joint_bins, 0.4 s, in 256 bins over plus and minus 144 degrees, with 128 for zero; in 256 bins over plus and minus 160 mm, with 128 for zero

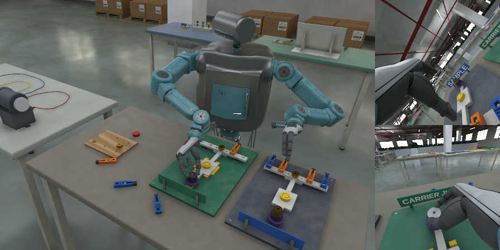R joints 98 14 -106 79 32 -66 153, 702 -37 63, 54 46 -71, 65 -76 0, 16, tips 15 26 124, 15 69 125, 6 45 63. L joints 26 57 -22 130 1 -51 48, 571 290 131, 70 8 -71, -71 19 -68, 96, tips 15 12 123, 21 -106 124, 4 -106 125. Torso joints 241. Base. Camera 1479 175 748, -82 -25 -51, -30 95 2

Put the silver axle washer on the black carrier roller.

128 128 128 128 128 128 128 47 127 119 130 127 136 130 128 128 128 128 128 128 128 128 128 128 255 128 128 128 128 128 128 128 128 128 128 128 128 128
